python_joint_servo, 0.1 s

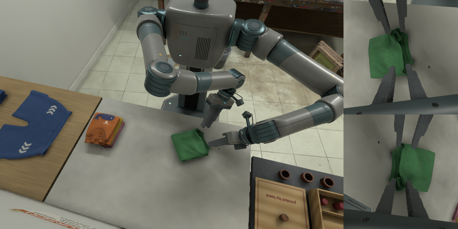R joints 98 -20 -106 110 -102 102 96, 416 137 82, 49 -27 -83, 43 -75 50, 23. L joints 81 61 -89 119 -76 58 -103, 507 190 82, -1 -56 -83, -43 75 -50, 25. Torso joints 648. Base. Camera 865 97 875, -50 -15 -85, -26 97 -2
right.servo_j([1.718, -0.353, -1.844, 1.922, -1.772, 1.778, 1.668])
right.gripper.move(0.023)
left.servo_j([1.411, 1.069, -1.554, 2.077, -1.331, 1.017, -1.806])
left.gripper.move(0.025)
torso.move(0.648)
base.move(0.000, 0.000, 0.000)

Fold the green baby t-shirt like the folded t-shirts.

right.servo_j([1.717, -0.329, -1.830, 1.925, -1.765, 1.765, 1.645])
left.servo_j([1.416, 1.073, -1.551, 2.080, -1.327, 1.021, -1.799])
